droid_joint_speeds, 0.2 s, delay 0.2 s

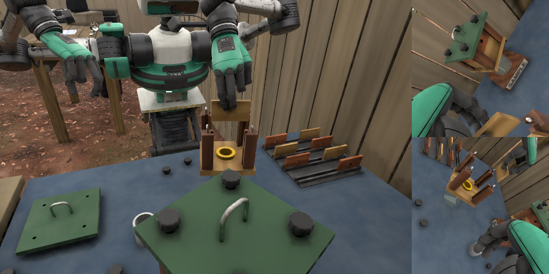R joints 132 89 -89 121 115 -80 -22, 405 -281 294, 13 -7 -99, 54 84 1, 44, tips 15 17 125, 23 76 126, 7 76 125, -10 40 66, -22 39 60. L joints 128 24 -96 87 81 -78 44, 588 31 297, 7 19 -98, -96 29 -1, 3, tips 15 -36 124, 24 -55 125, 7 -54 126, -10 -42 56, -22 -41 51. Torso joints 198. Base. Camera 1057 -170 513, -82 26 -51, 30 95 0

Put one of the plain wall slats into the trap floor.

[0.00, 0.00, 0.00, 0.00, 0.00, 0.00, 0.00, 0.54, 0.000, 0.000, 0.000, 0.000, 0.000, 0.000, 0.000, 0.000, 0.000, 0.000, 0.000, 0.000, 0.000, 0.000, 0.000, -0.09, 0.03, -0.06, 0.13, -0.15, 0.07, 0.08, 1.00, 0.000, 0.000, 0.000, 0.000, 0.000, 0.000, 0.000, 0.000, 0.000, 0.000, 0.000, 0.000, 0.000, 0.000, 0.000, 0.000, 0.000, 0.000, 0.00]
